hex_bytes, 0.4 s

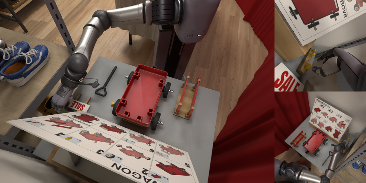R -298 582 263, -34 93 -16, -35 -28 -89, 10, tips 13 23 104, 13 56 105, 5 36 62, -9 34 55. Base. Camera 653, 0 86 51, 100 0 0

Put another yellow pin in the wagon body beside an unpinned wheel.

8437AB905800800800DA78017EC8038018148017F17FF7FC80080180E800800800
